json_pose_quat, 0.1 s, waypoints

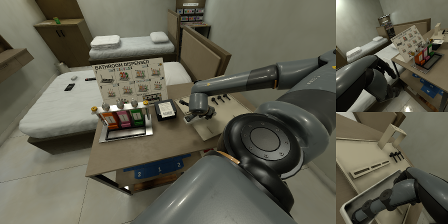R 306 -448 60, -6 -2 -100, 10 -100 2, 92, tips 65 -23 108, 23 30 84, 6 141 112, -13 38 60. L 616 355 305, -16 -30 -94, -68 72 -12, 12, tips 17 -26 124, 25 -67 125, 6 -44 75, -13 -40 66. Base. Head -38 48. Camera 112 -49 565, 53 -41 -74, -62 -79 0
{"right": {"position": [0.306, -0.448, 0.060], "rotation": [0.010, 0.998, 0.048, -0.029], "gripper": 0.092, "thumb": [0.065, -0.023, 0.108], "index": [0.023, 0.030, 0.084], "middle": [0.006, 0.141, 0.112], "ring": [-0.013, 0.038, 0.060]}, "left": {"position": [0.616, 0.355, 0.305], "rotation": [0.131, 0.355, -0.919, 0.114], "gripper": 0.012, "thumb": [0.017, -0.026, 0.124], "index": [0.025, -0.067, 0.125], "middle": [0.006, -0.044, 0.075], "ring": [-0.013, -0.040, 0.066]}, "base": [0.000, 0.000, 0.000], "head": [-0.662, 0.837]}

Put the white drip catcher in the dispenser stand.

{"right": {"position": [0.316, -0.390, 0.067], "rotation": [0.010, 0.998, 0.059, -0.027], "gripper": 0.096, "thumb": [0.065, -0.032, 0.102], "middle": [0.006, 0.148, 0.106]}, "left": {"position": [0.617, 0.356, 0.304], "rotation": [0.131, 0.354, -0.919, 0.112], "gripper": 0.013, "index": [0.026, -0.066, 0.125], "middle": [0.006, -0.043, 0.075]}, "head": [-0.651, 0.837]}
